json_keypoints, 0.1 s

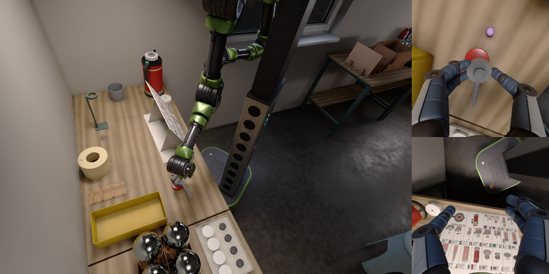R 222 -44 265, 0 0 -100, -94 33 0, 92, tips 0 -55 146, 12 54 147, -12 54 147. L 51 477 61, 21 2 -98, -29 -95 -8, 33, tips 0 26 144, 12 -24 146, -12 -25 146. Base. Camera -263 962 1041, 27 -61 -74, -85 -51 11
{"right": {"points": [221.9, -43.5, 385.2, 274.5, -62.0, 265.1, 169.1, -25.1, 265.2], "thumb": [0.0, -55.2, 145.6], "index": [11.5, 53.6, 146.7], "middle": [-11.5, 53.6, 146.7]}, "left": {"points": [25.6, 475.4, 178.3, 43.6, 452.2, 59.0, 58.8, 502.8, 63.2], "thumb": [0.0, 25.6, 144.2], "index": [11.5, -24.1, 146.4], "middle": [-11.5, -24.9, 146.4]}, "base": [0.0, 0.0, 0.000]}

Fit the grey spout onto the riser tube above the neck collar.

{"right": {"points": [222.3, -43.9, 385.1, 274.9, -62.4, 265.0, 169.2, -25.4, 265.2], "thumb": [0.0, -55.4, 145.5], "index": [11.5, 53.6, 146.4], "middle": [-11.5, 53.9, 146.7]}, "left": {"points": [70.3, 473.8, 205.3, 84.2, 457.1, 85.7, 104.0, 489.6, 89.6], "thumb": [0.0, -3.4, 132.2], "index": [11.5, 0.9, 137.4], "middle": [-11.5, 1.1, 137.4]}, "base": [-0.1, 0.0, 0.000]}
